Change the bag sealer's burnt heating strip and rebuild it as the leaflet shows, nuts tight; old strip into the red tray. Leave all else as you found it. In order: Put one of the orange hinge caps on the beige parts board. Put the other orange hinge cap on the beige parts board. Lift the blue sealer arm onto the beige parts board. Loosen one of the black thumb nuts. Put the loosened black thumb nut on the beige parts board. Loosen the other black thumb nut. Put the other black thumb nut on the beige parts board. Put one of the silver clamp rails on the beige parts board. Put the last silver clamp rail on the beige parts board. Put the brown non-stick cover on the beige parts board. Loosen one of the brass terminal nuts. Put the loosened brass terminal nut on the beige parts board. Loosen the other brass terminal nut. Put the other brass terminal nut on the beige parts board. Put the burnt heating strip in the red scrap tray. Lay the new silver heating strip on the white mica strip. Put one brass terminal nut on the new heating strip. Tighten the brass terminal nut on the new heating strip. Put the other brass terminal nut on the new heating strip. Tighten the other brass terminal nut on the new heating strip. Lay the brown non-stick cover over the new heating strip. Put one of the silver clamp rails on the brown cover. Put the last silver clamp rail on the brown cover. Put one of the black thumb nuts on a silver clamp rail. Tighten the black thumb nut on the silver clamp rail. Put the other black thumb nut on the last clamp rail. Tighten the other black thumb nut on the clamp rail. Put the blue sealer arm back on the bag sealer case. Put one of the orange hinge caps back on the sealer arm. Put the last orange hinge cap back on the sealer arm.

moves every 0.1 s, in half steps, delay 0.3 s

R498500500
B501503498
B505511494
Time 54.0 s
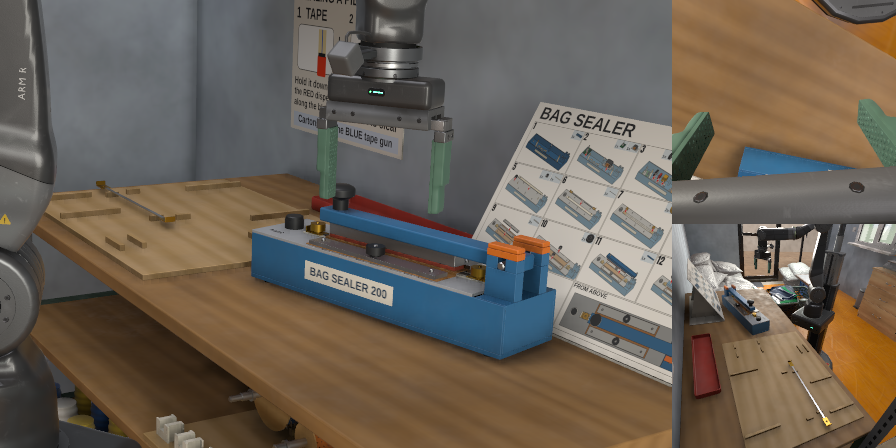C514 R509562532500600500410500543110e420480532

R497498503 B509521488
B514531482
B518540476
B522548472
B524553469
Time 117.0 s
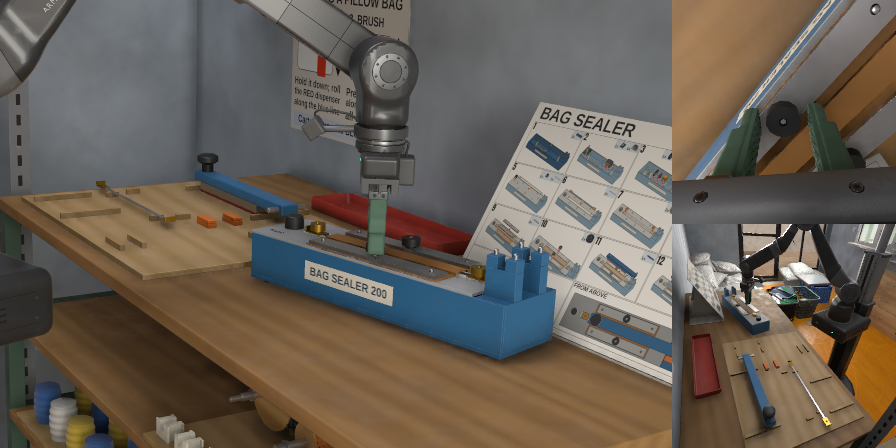C514 R512593602500600500512500599035e441475605

R498500500500608500500
R496498499500608500500
R496498499500610500500
R498498500500610500500
R498498500500610500500
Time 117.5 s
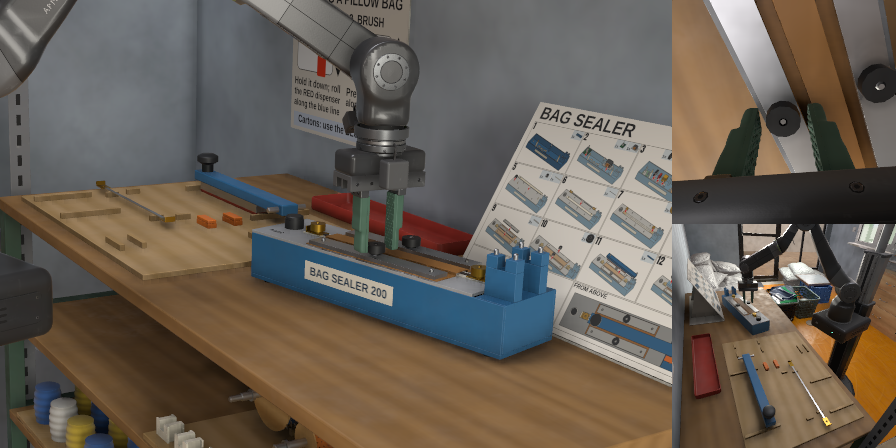C514 R512593602500600500592500539035e441475605

R498498500500610498500
R498498499500602498465
R496498499500562500500
R496498501500520500500
R498498500
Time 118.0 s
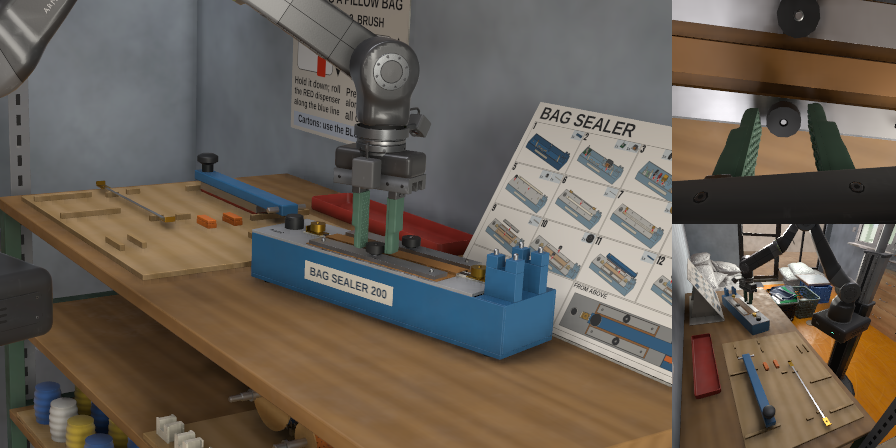C514 R512593602500600500579500439035e441475605

hold
hold
R498498500500492500500
R498498500500454500500
R498498500500412500500
R498498500500394500500
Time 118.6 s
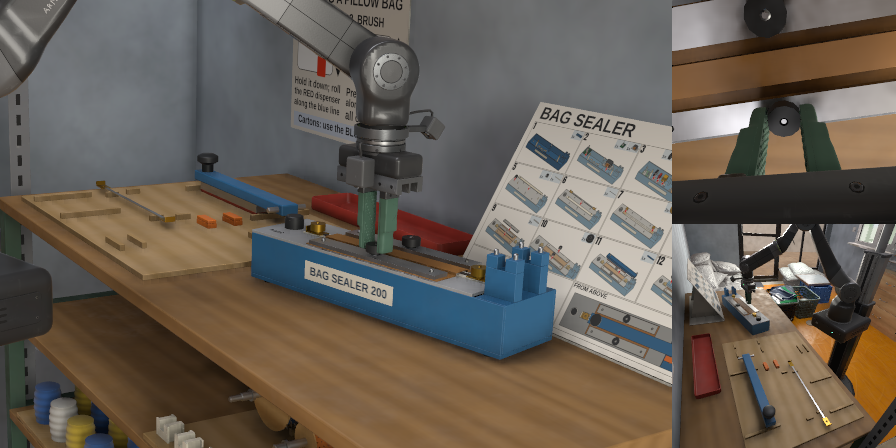C514 R512593602500600500567500426023e441475605

R498498500502390500500
R498498500502390500500
R498498500500390500500
R498498500500390500500
R498498500500390500500
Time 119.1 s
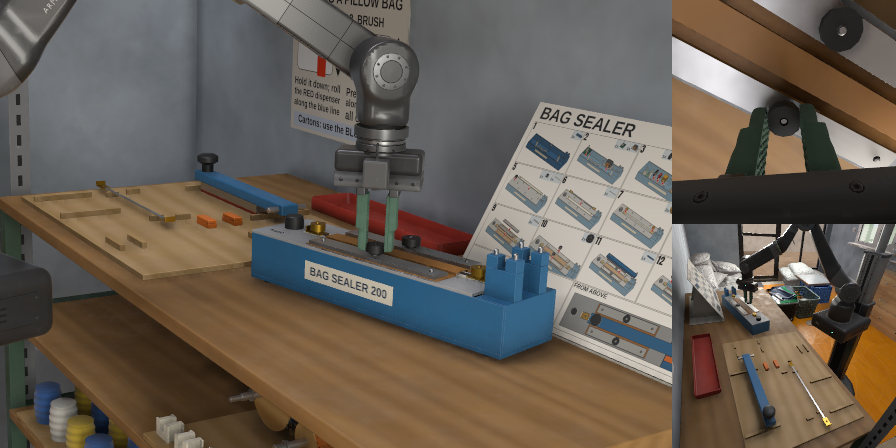C514 R512593602500600500600500494023e441475605

R498498500500392500500
R498498500502392500500
R498498500500390500500
R498498500500390500500
R496498501502390500500
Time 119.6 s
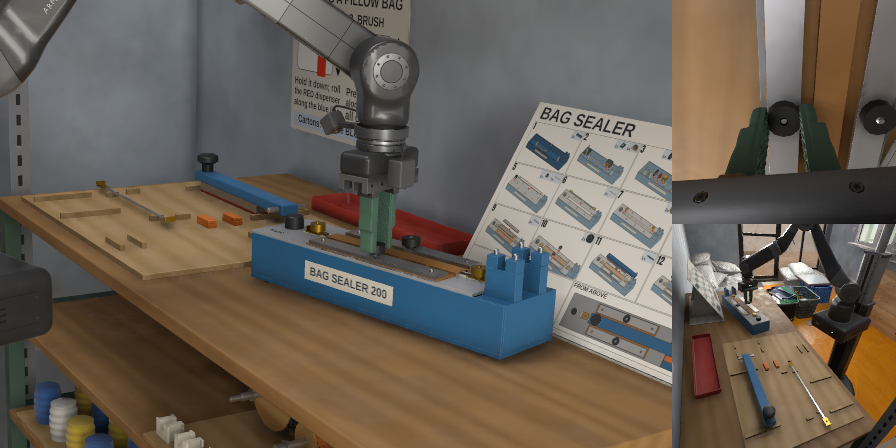C514 R512593602500600500555500584023e441475605

R496498501500390500500
R498498500500390500500
R498498500502390500500
R498498500500392500500
R498498500500392500500
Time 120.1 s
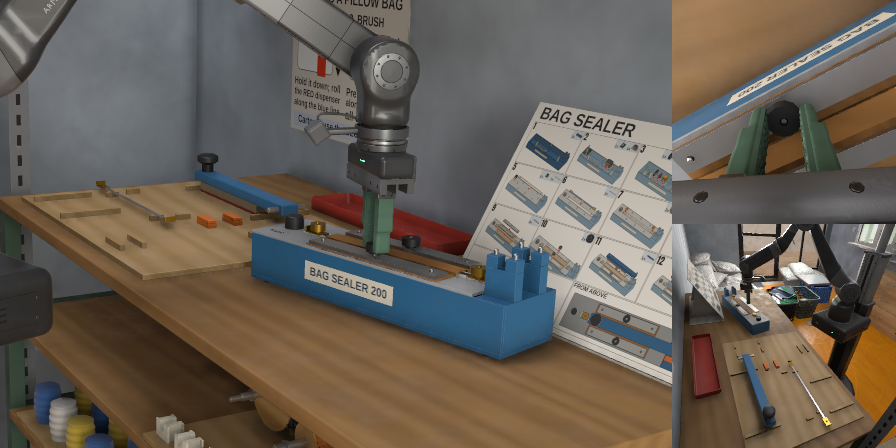C514 R512593602500600500453500589023e441475605

R498498500502390500500
R498498500502390500500
R498498500500390500500
R498498500500390500500
R498498500500390500500
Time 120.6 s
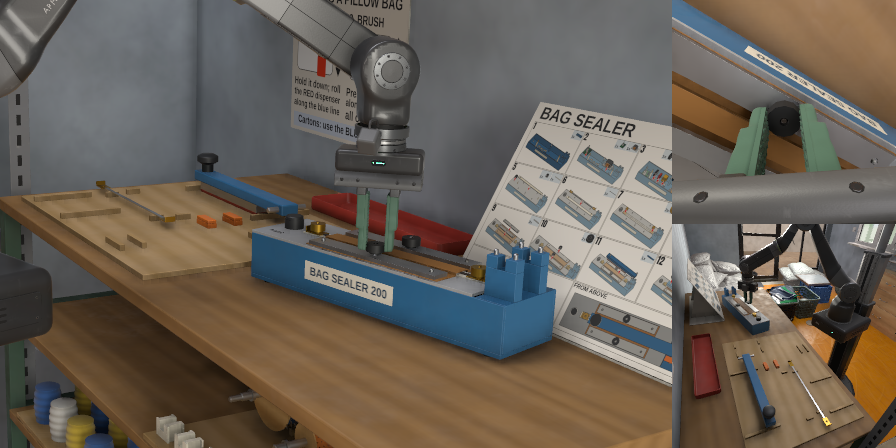C514 R512593602500600500400500503023e441475605

R498498500500392500500
R498498500502392500500
R498498500500398500500
R498498500500436500500
hold
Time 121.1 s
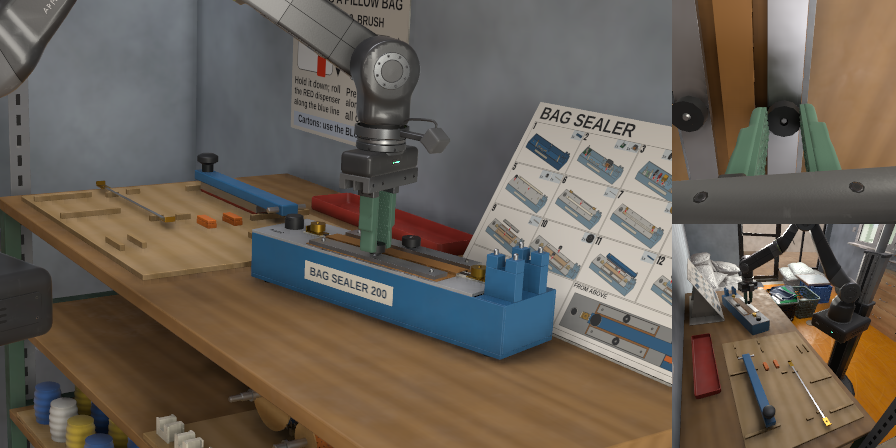C514 R512593602500600499440499420023e441475605

hold
hold
R498498500500500500512
hold
hold
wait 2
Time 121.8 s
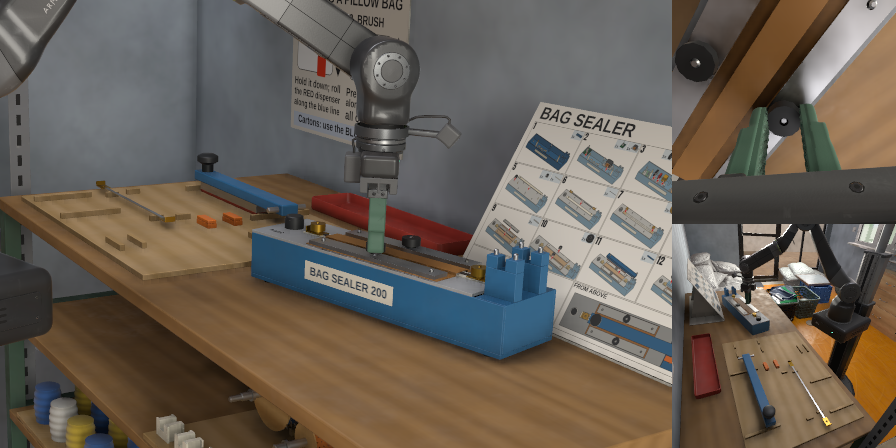C514 R512593602500600499495499400023e441475605

hold
R496498499500526500500
R496498499500570500500
R498498499500600498500
R498498500500608498500
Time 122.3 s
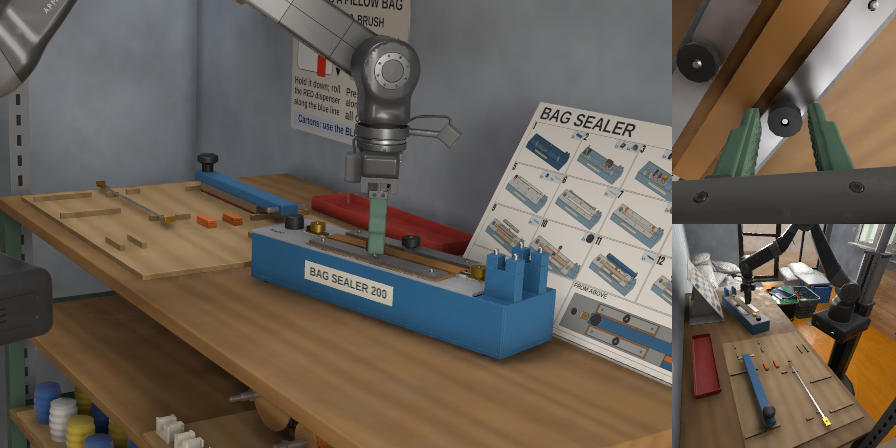C514 R512593602499600499495499400035e441475605

R496498501500608500500
R498498500500610500500
R498498499500610500500
R498498499500610500500
R496498501500610500500
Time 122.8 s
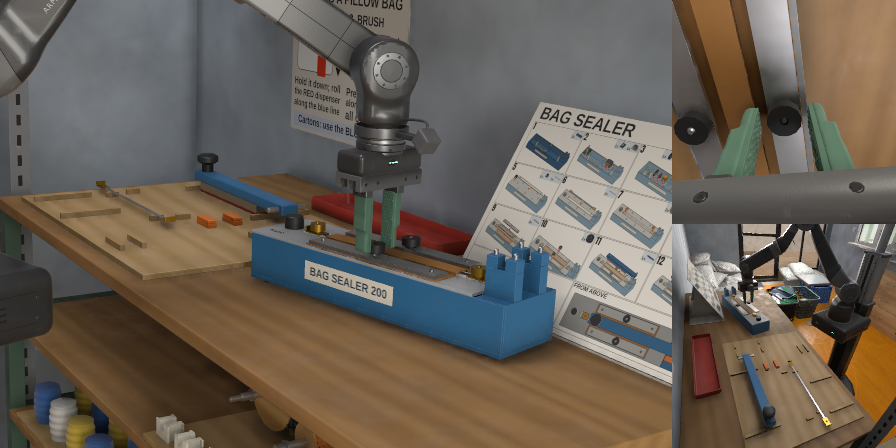C514 R512593602500600500420499440035e441475605

R496498501500608500500
R498498500500608500500
R498498499500610500500
R498498499500610500500
R498498500500610500500
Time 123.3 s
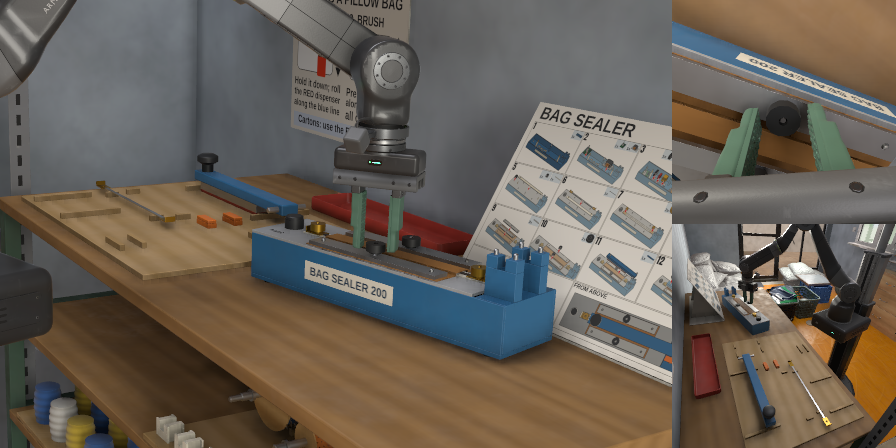C514 R512593602499600500409500541035e441475605

R498498500500610500500
R496498501500608500500
R496498499500608498500
R498498499500610498500
R498498500500610500500
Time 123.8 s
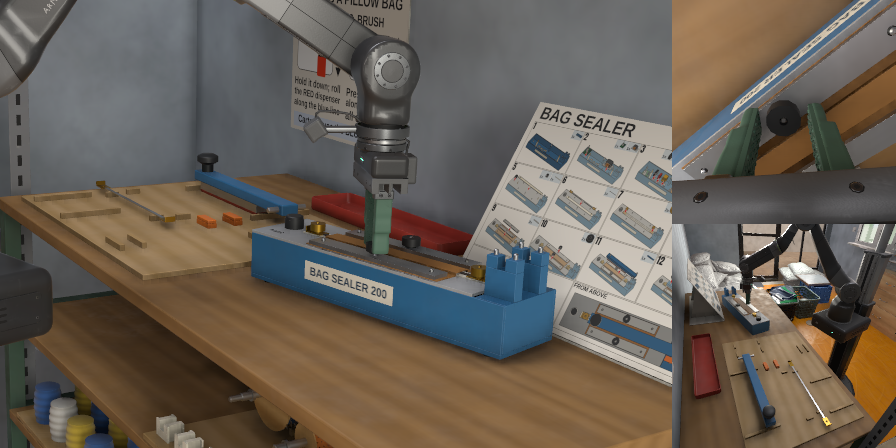C514 R512593602499600500491500600035e441475605

R498498500502610500500
R498498500502610500500
R498498499500610500500
R498498499500608500500
R496498501500608500500
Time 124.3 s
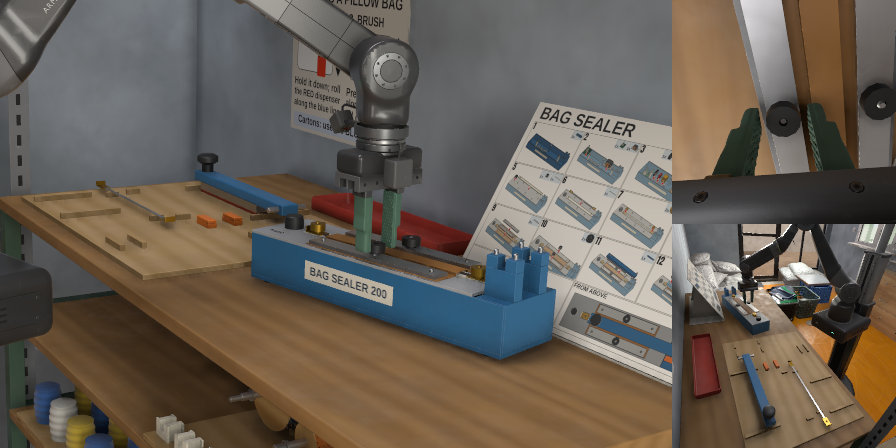C514 R512593602500600500582500557035e441475605

R496498501500610500500
R498498500500610500500
R498498499500584500465
R498498499500540500500
hold
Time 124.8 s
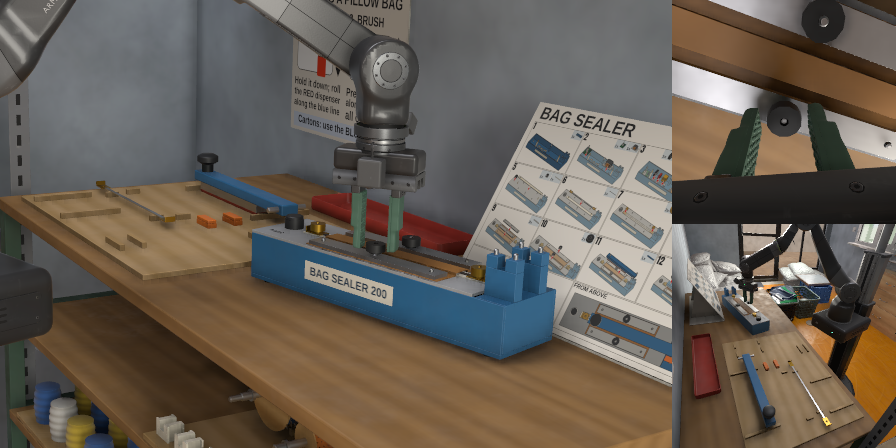C514 R512593602500600500590500456035e441475605

hold
hold
hold
R498498500500472498500
R498498500500426498500
